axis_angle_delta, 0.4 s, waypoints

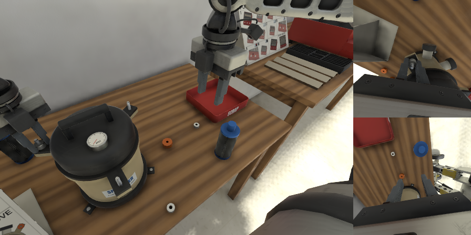R 371 -276 252, 0 0 -100, -99 -13 0, 48. L 481 126 181, 0 1 -100, 49 -87 -1, 19. Base. Camera 111 -39 508, 62 -34 -70, -48 -88 0

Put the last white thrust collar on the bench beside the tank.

right position: 0.8 3.9 2.0
left position: -0.1 0.0 2.7; rotation: 0.12 0.07 -0.99 0.5; gripper: 0.0
base: 0.0 0.0 0.0
